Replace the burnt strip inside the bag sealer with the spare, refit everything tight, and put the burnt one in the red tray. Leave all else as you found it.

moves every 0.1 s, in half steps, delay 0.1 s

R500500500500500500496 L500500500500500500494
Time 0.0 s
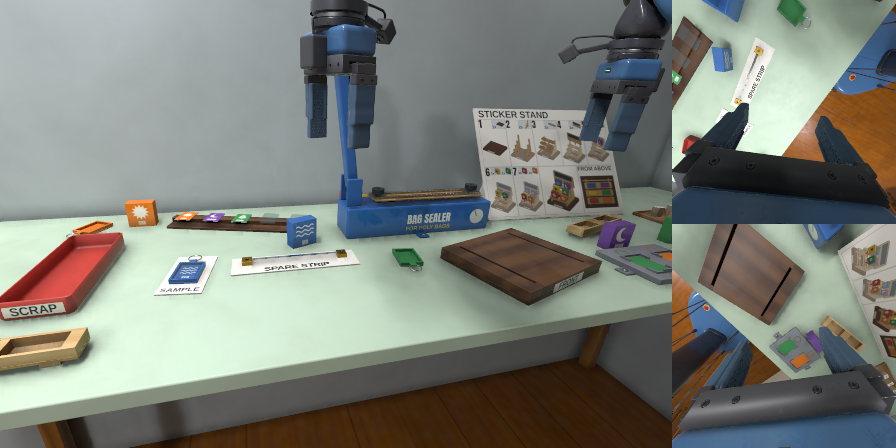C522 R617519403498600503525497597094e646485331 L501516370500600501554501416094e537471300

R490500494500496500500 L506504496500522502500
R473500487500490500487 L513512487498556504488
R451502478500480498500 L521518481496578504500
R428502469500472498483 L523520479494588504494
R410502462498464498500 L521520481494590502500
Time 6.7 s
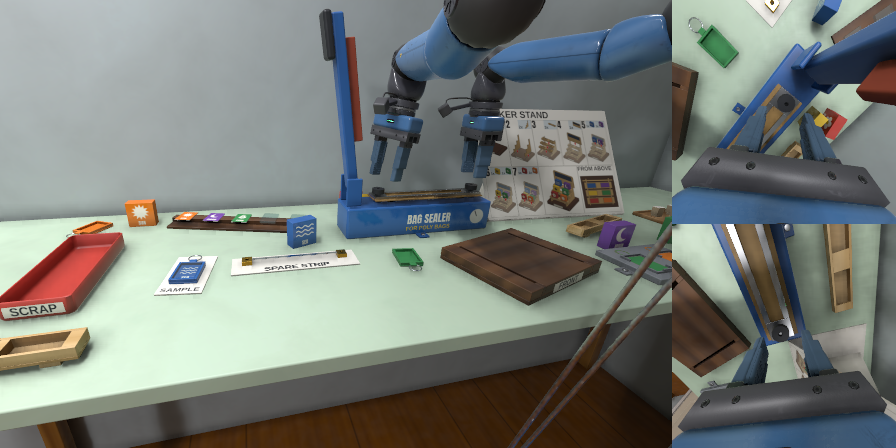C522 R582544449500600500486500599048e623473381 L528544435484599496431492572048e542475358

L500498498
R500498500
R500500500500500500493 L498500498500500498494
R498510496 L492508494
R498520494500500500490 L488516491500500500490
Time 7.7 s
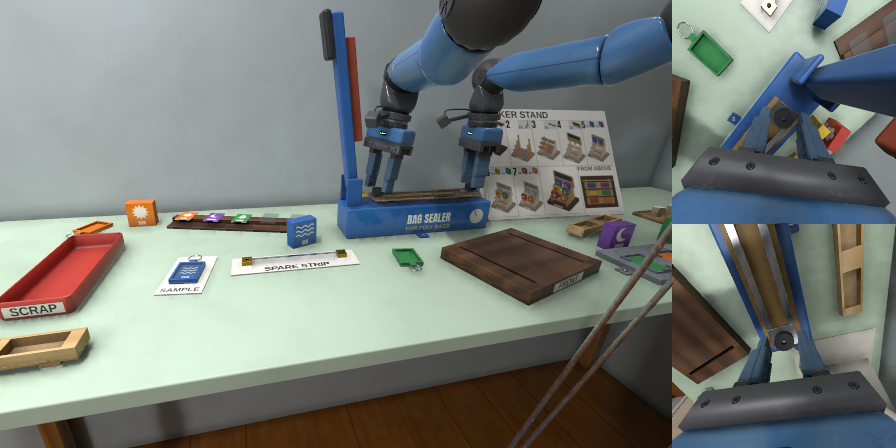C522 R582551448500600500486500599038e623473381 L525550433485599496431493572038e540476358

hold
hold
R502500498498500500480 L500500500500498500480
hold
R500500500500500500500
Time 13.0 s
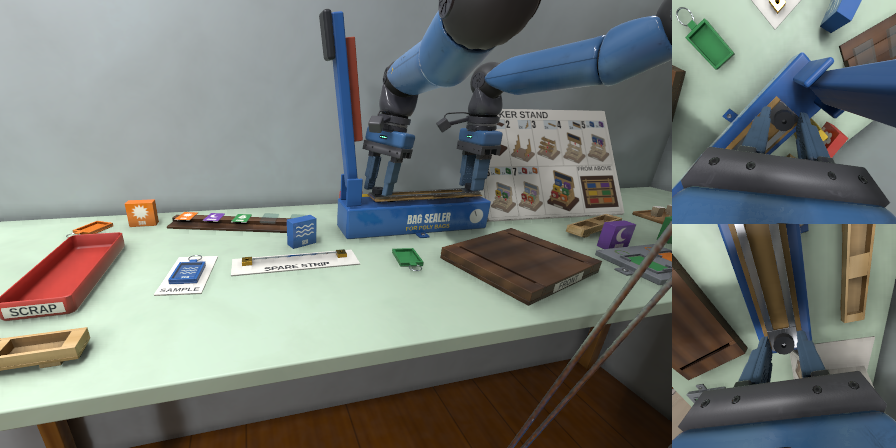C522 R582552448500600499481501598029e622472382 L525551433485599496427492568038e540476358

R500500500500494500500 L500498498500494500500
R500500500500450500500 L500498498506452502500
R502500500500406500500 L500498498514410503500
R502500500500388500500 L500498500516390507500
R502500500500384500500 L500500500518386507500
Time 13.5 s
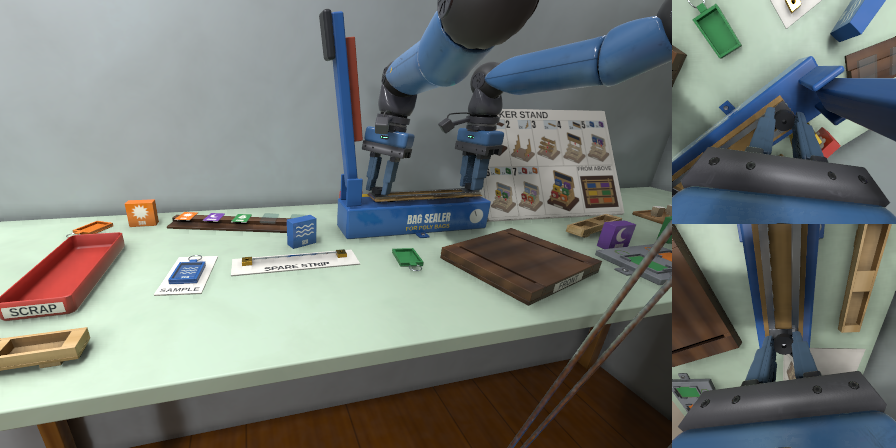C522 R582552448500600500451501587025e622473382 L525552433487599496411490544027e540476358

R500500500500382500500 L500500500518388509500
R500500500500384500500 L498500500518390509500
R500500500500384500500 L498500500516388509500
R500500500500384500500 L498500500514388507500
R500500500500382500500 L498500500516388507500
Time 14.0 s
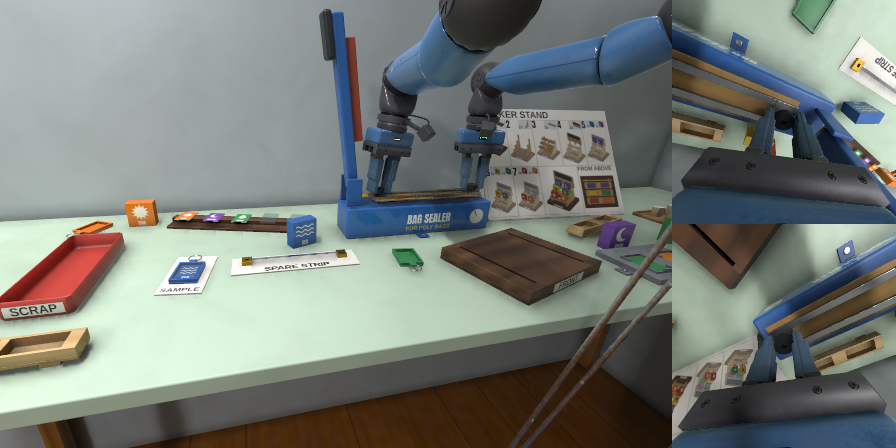C522 R582552448501600500401501485025e622472382 L525551433486599497427487433028e540476358

R502500500500382500500 L498500500518388505500
R502500500500384500500 L498500498518388505500
R500500500500384500500 L498500498518388505500
R500500500500382500500 L498500498518388505500
R500500500500382500500 L498500498518386505500
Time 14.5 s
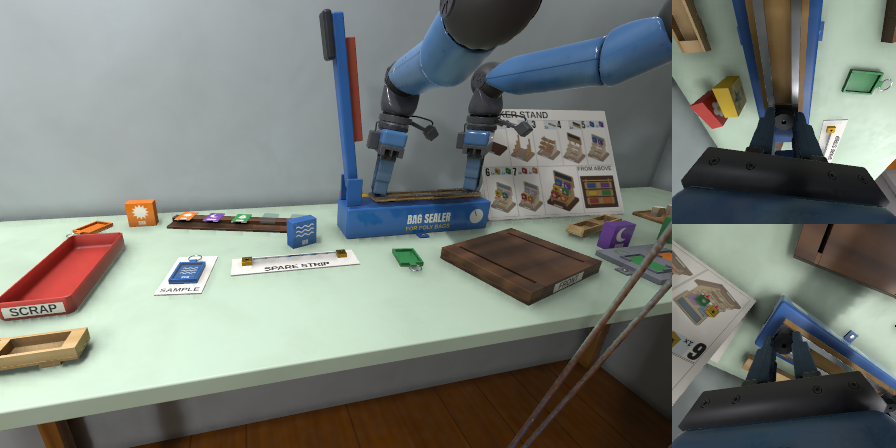C522 R582552448500600500469500405025e622473382 L525551433484599496523500403027e541476358

R500500500500384500500 L498500498518386505500
R500502500500392500513 L498500498518394505511
R500502500500426500500 L498500498514430505500
R500502500500466500500 L498500498508468504500
R500502500500488500500 L500500500504488502500
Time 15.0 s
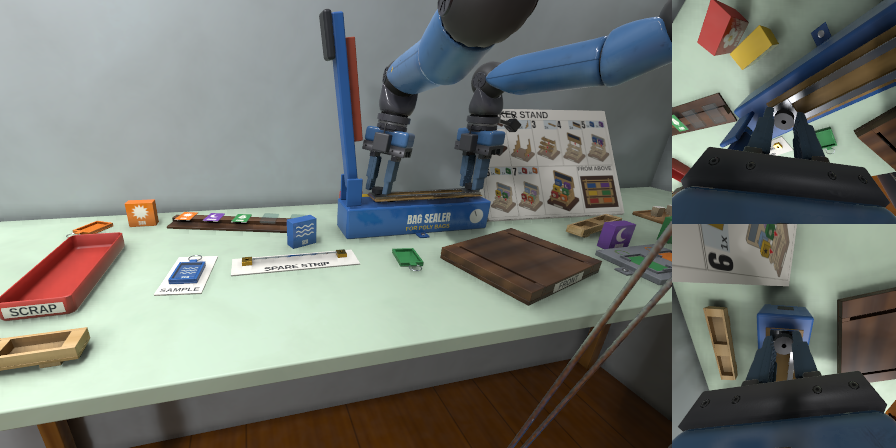C522 R582552448500600500552500415025e622473382 L525551433485599495587511452037e540475359

hold
R500498500
hold
hold
hold
R500498500500550500500 L500500498492548498500
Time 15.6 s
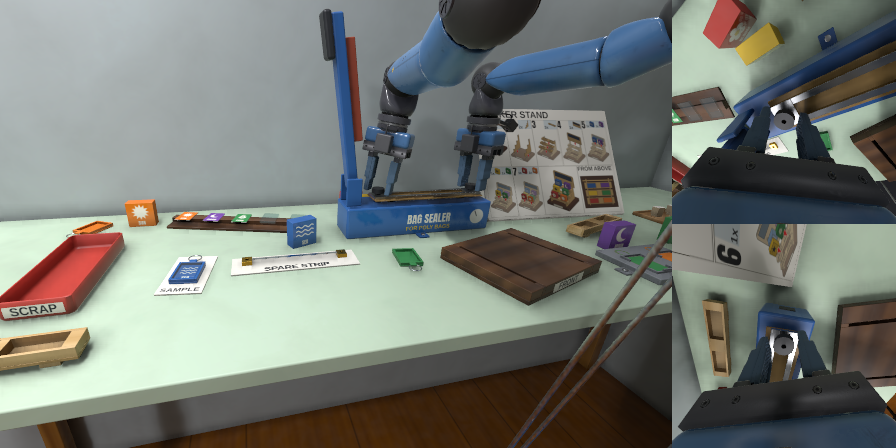C522 R582552448500600500557500418038e622473382 L525551433485599496589512457038e540476358

R500498500500600500500 L500500500486596497500
R500498500500616500500 L500498500484610497500
R500500500500616500500 L500498500484610497500
R500500500500616500500 L500498500482612495500
R500500500500616500500 L500500500482612495500
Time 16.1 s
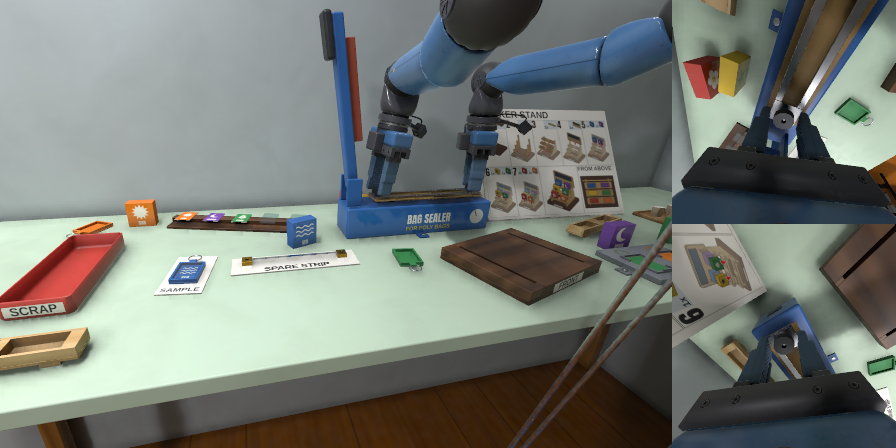C522 R582552448500600500469500405038e622473382 L525551433484599497523500403038e540476358

R500500498500616500500 L500500500484612495500
R500500498500616500500 L500500498484612495500
R500500498500618500500 L500498500482612497500
R500498500500618500500 L500498500482612497500
R502498500500616500500 L502498500484610495500
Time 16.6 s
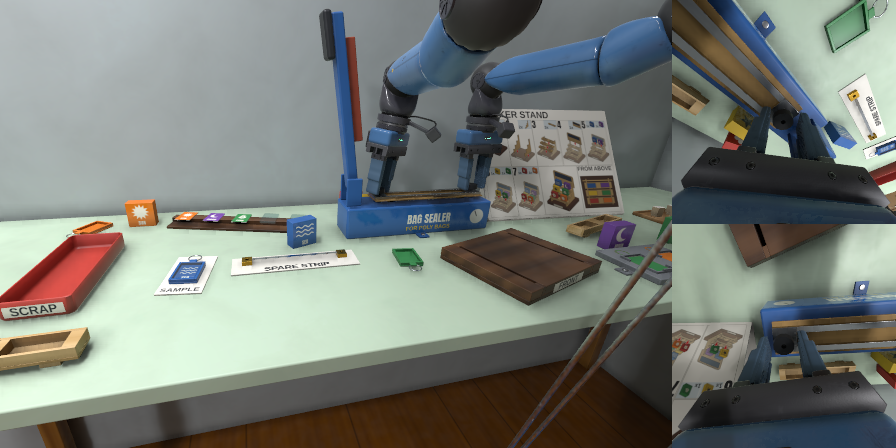C522 R582552448501600500403501475038e622473382 L524551433485599497434487426038e540476357

R502500500500616500500 L500500500484610495500
R500500498500616500500 L500500500482612497500
R500500500500616500500 L500500500482612497500
R500500500500616500500 L500500500484612495500
R500498500502610500480 L500500498484604495480
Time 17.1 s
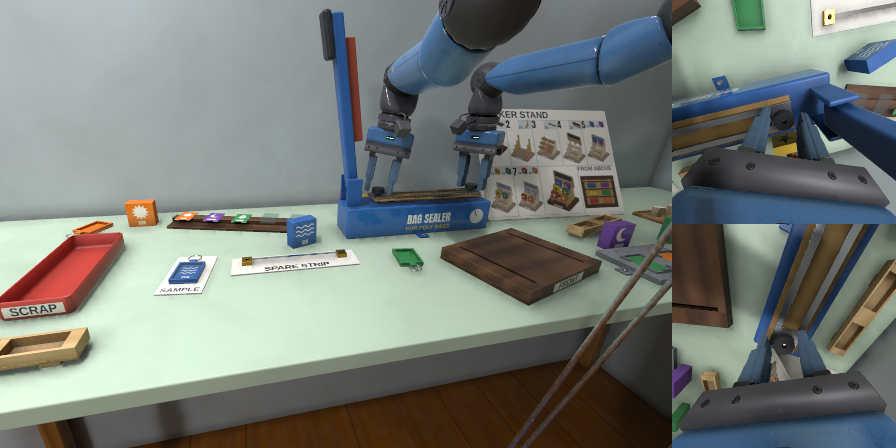C522 R582552448501600499443501582038e622472382 L525551433485599496407487534038e540476358

R500498500502574500500 L500500498488570497500
R500500498500534500500 L500498500496534500500
L500498500500512500500
R500500500500494500500 L500498500500494500500
R500500500500450500500 L500498500508452504500
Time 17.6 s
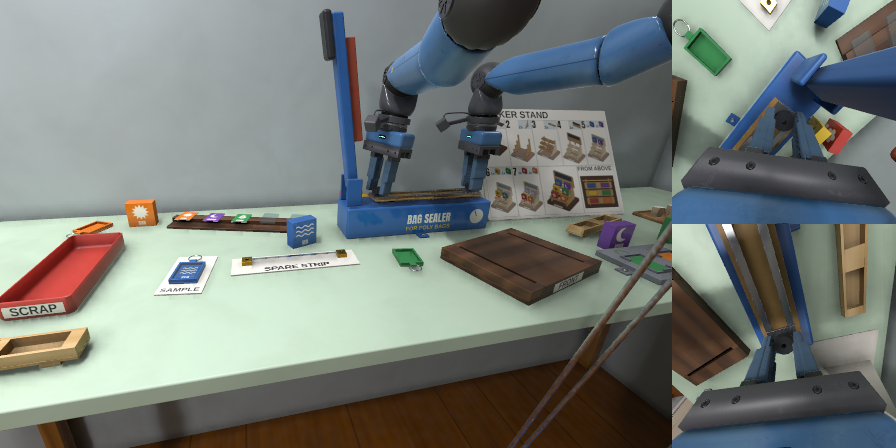C522 R582552448500600500485500599027e622472382 L525552433486599496430493571027e540476358

R500500500500406500500 L500498500514410505500
R500500498500388500500 L500498500516392505500
R500500498500384500500 L500498500518388507500
R500500498500384500500 L500498500518388509500
R500500498500382500500 L500498500516388509500
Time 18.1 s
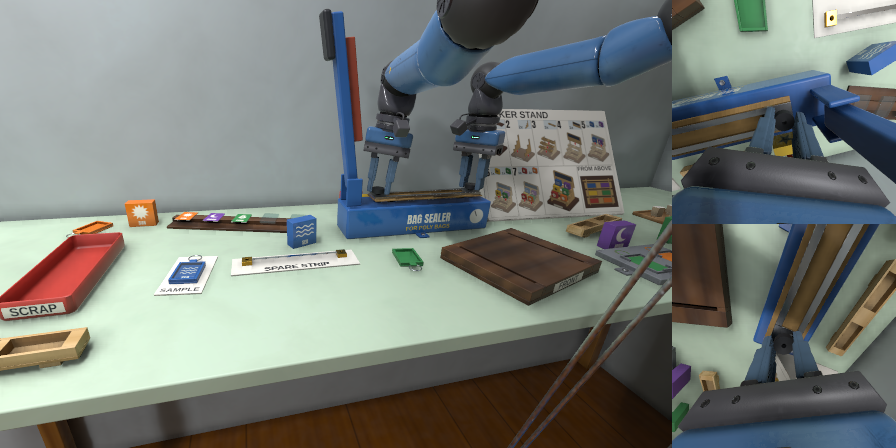C522 R582552448500600500413500549027e622473382 L525551433487599496401487491027e540476357

R500500498500382500500 L498498500516388507500
R500500498500384500500 L498498500516388507500
R502500498500384500500 L498498500518388505500
R502500500500382500500 L498498500518388505500
R502500500500382500500 L498498500518388505500
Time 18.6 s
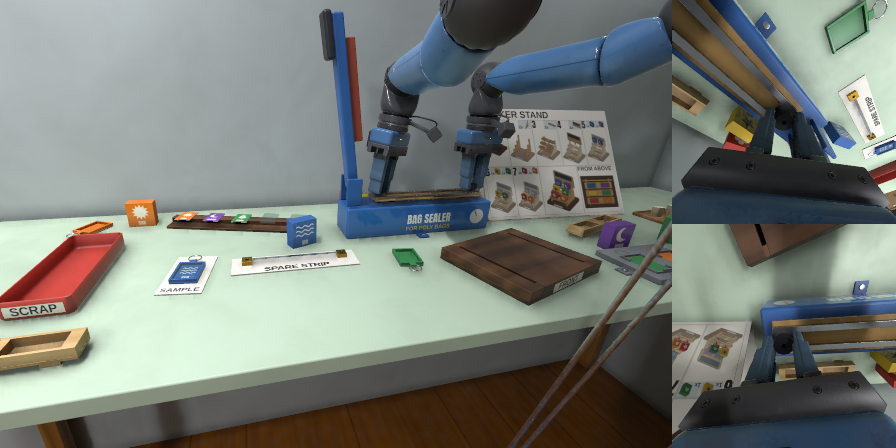C522 R582552448500600500417500444027e622473382 L525551433485599496461491408027e541476358

R502500500500384500500 L498498498518388505500
R502500500500384500500 L498500498518388505500
R502500500500384500500 L498498498518386505500
R500500500500384500500 L498498498518388505500
R500500500500390500511 L500498498518394505512
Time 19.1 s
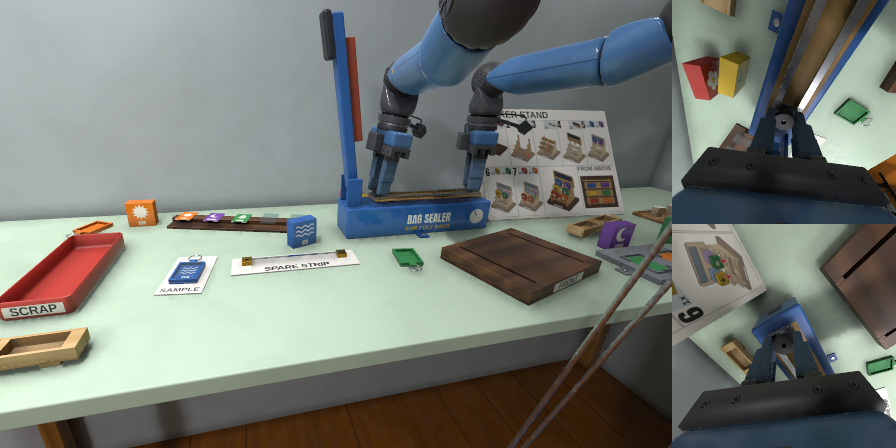C522 R582552448500600500502500400027e622473381 L525552433485599496553504415026e540475358

R502500500500426500500 L500498498512428505500
R502500500500466500500 L500498498506468506500
R500500500 L500498498504490504500
R498498500502498500500
hold
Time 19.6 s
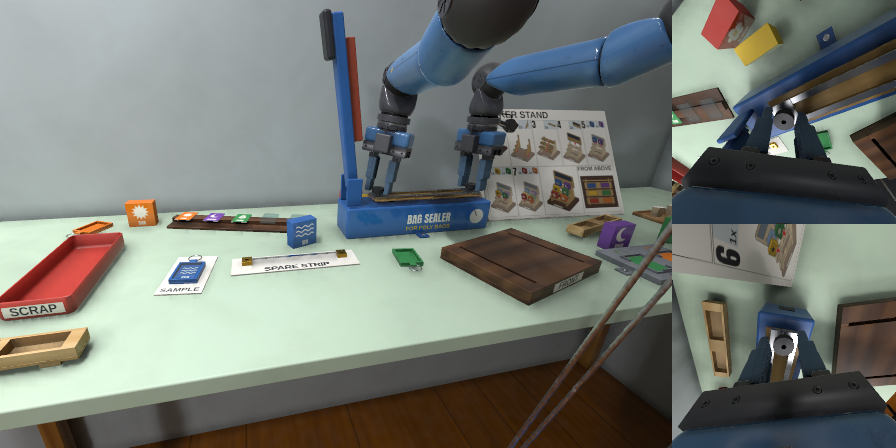C522 R582552448500600500556500417038e622473382 L525551433485599496589511456038e540476358

R500498500500500500500 L500500500500500502500
hold
hold
hold
hold
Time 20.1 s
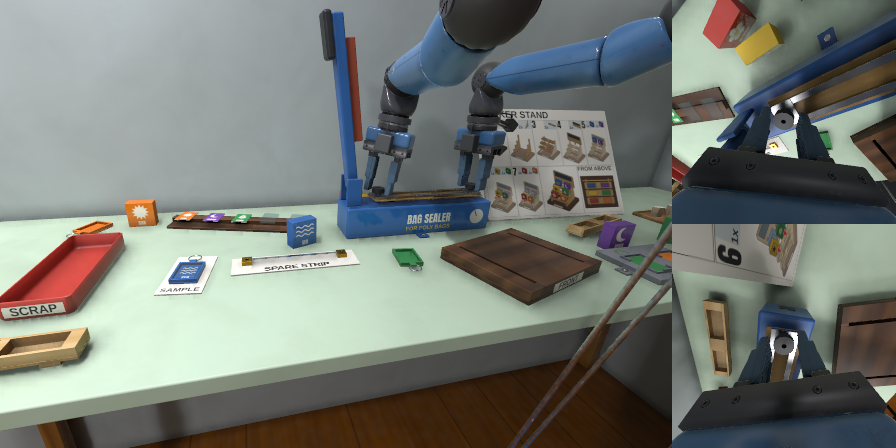C522 R582552448500600500556500417038e622473382 L525551433484599496589512457038e540476358

hold
R500498498500550500500 L500498498492546498500
R500498498500598500500 L500498500486594497500
R500500500500614500500 L500498500484610495500
R500500500500616500500 L500500500482612495500
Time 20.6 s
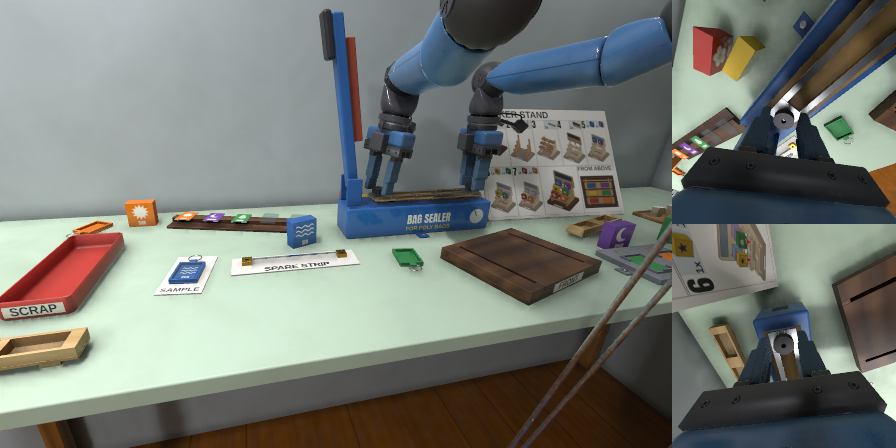C522 R582552448500600501502501400038e622473381 L525551433484599496553505415038e540476357

R500498500500618500500 L500500500482612495500
R500500500500618500500 L500498500484612495500
R500500500500616500500 L500500498484612495500
R500498498500616500500 L500500498484612497500
R502498498500616500500 L500498500484612497500
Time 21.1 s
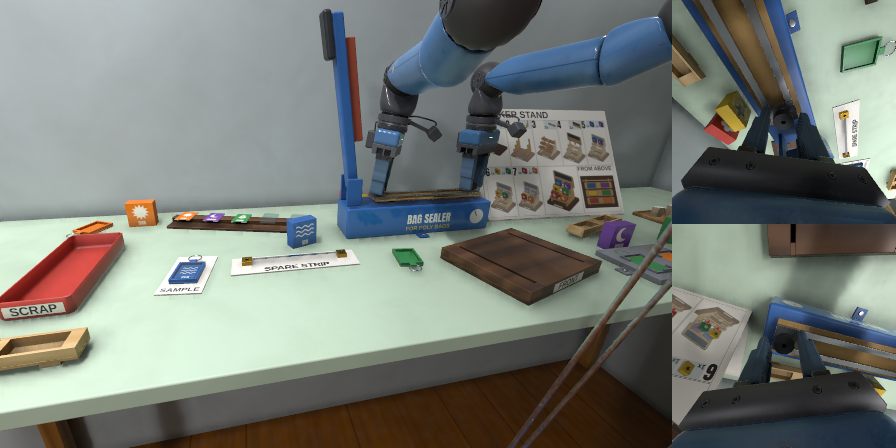C522 R582552448501600500417501444038e622473382 L525551433485599497461491408038e540476357

R502500498500618500500 L500498500482612495500
R500500500500618500500 L500500500482612495500
R500500500500616502500 L500500500484612497500
R500500500500616502500 L500500500484612497500
R500500498500618500500 L500498500482612495500
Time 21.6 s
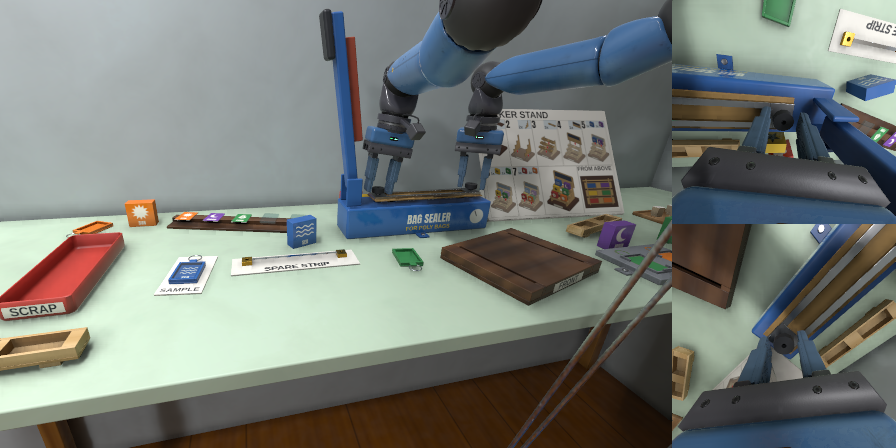C522 R582552448500600500413500549038e622473382 L524551433485599497402485492038e540476357

R500498500500616500500 L500498500482612495500
R500500500500610500480 L500500500484606497480
R500500500500574500500 L502500498490570498500
R500500500500534500500 L502500498496532498500
L500500500
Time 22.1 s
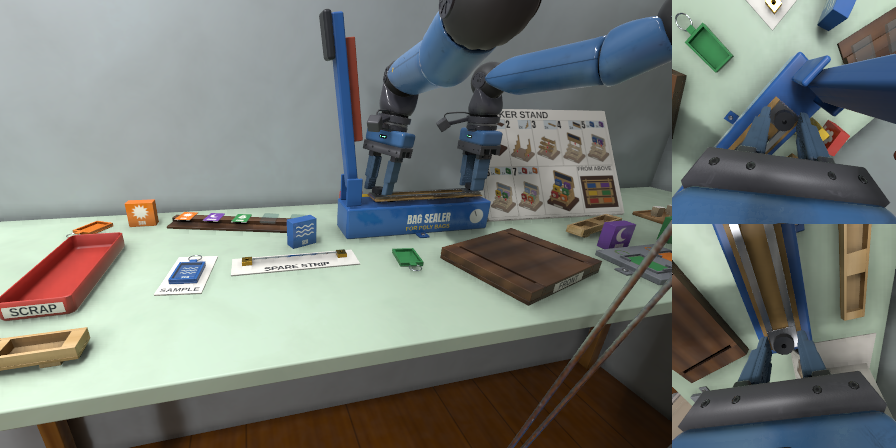C522 R582552448500600500485500599038e622473382 L525551433485599496430492571031e540476357

R500498498500494500500 L500498500500494500500
R500498500500450500500 L500498500506454502500
R500498500500406500500 L500498500514410503500
R500498500500388500500 L500498500518392507500
R500498500500384500500 L500498500518388507500
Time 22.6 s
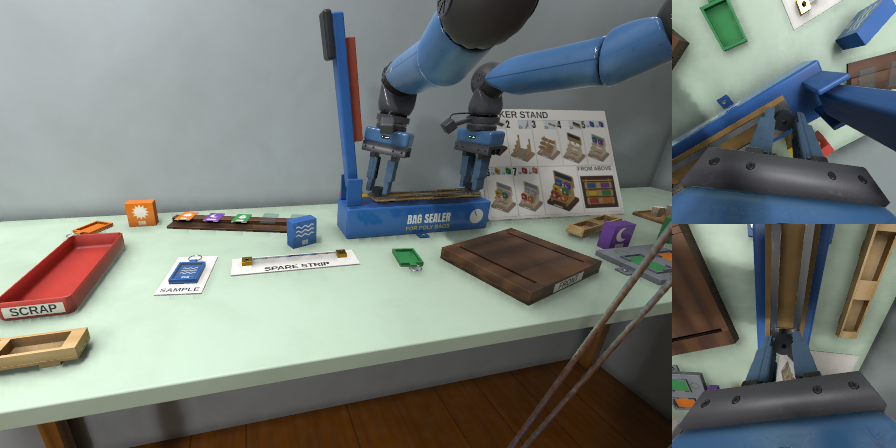C522 R582552448500600500433500575025e622473382 L525551433487599496403488523028e540475358

R500498500500384500500 L500498500518388509500
R500498500500382500500 L500498500518388509500
R500498500500382500500 L498498500516388509500
R500498500500384500500 L498498500516388507500
R502498500500384500500 L498498500516388507500
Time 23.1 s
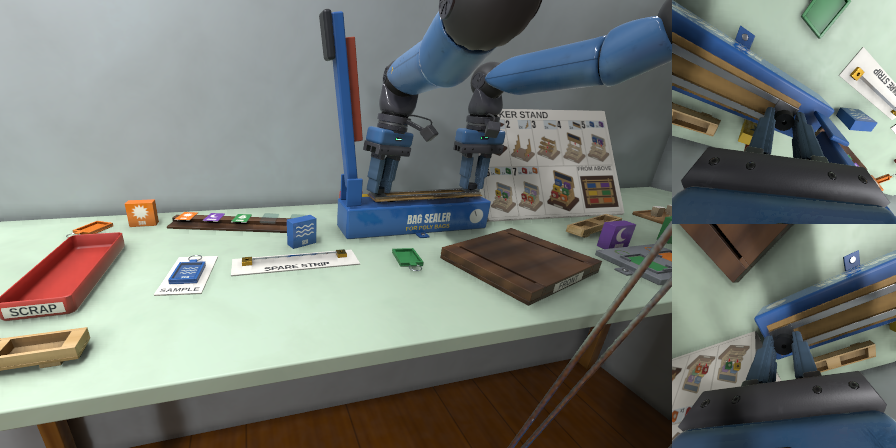C522 R582552448500600500401500485025e622473382 L525551433486599497427487433028e540476357

R502498500500382500500 L498500500516388505500
R502498500500384500500 L498500500518388503500
R500498500500384500500 L498498498518388505500
R500498500500382500500 L498500498518388505500
R500500500500382500500 L498500498518388505500
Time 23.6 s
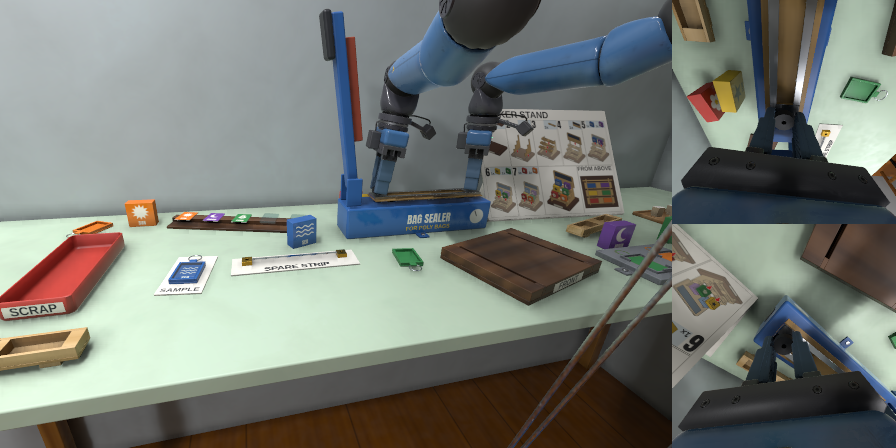C522 R582552448500600500469500405025e622473382 L525551433485599496523499403027e540476358

R500500500500384500500 L498500498520388505500
R500500500500390500513 L498500498518394507511
R500500500500426500500 L498500498512428505500
R500500500500466500500 L498500498508466504500
hold
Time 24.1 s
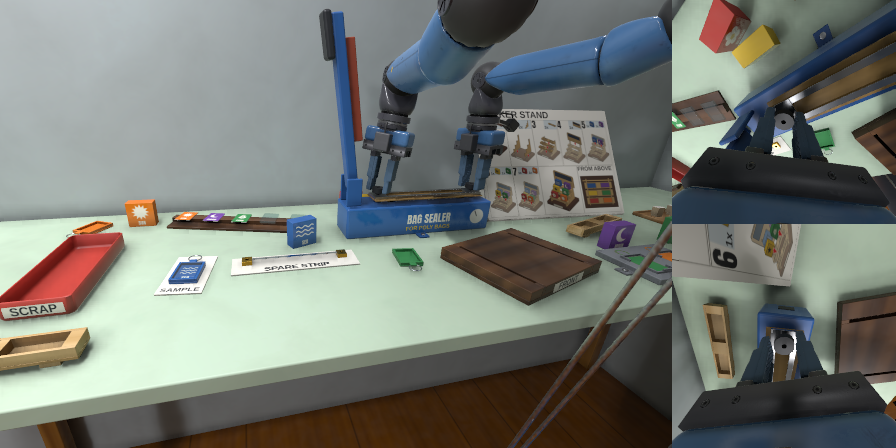C522 R582552448500600500554500416038e622473382 L525551433486599495588510454027e540475359

R500498498500498500500 L498502498502498504500
hold
hold
hold
hold
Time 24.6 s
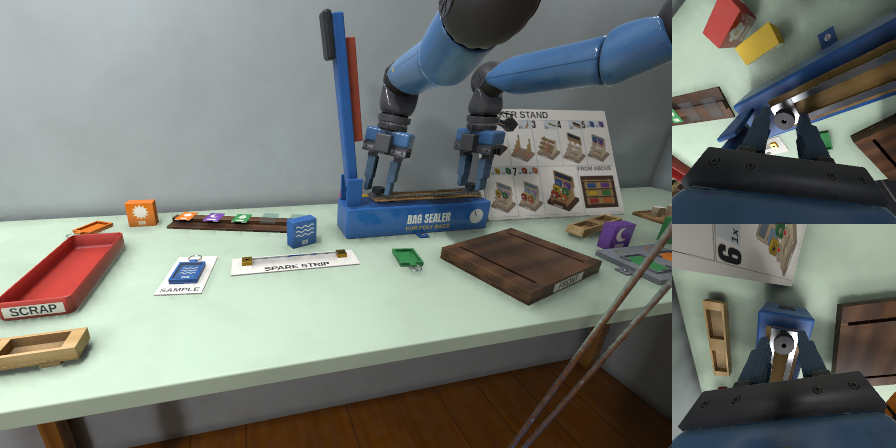C522 R582552448500600500556500417038e622473382 L524551433485599496589512456038e540476358

R502500500500550500500 L500498500494546498500
R502498500500598500500 L500498500486594497500
R500498500500616500500 L500498498484610495500
R500498500502616500500 L500498500484612495500
R500500498502616500500 L500500500482612497500
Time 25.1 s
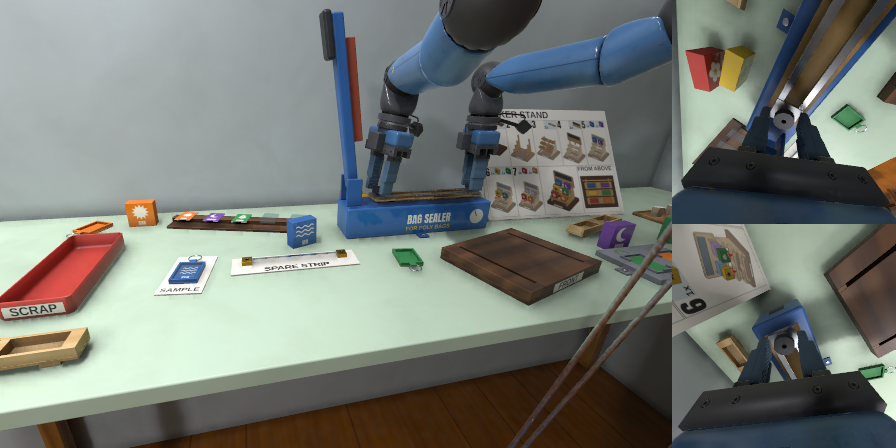C522 R582551448500600500490500400038e622473382 L524551433485599496543503410038e540476357

R500500498500616500500 L500500500482612497500
R500498500500616500500 L500498500484612495500
R500498500500616500500 L500498500484610495500
R500500500500618500500 L500500500482610497500
R500500500500618502500 L502500500482612497500
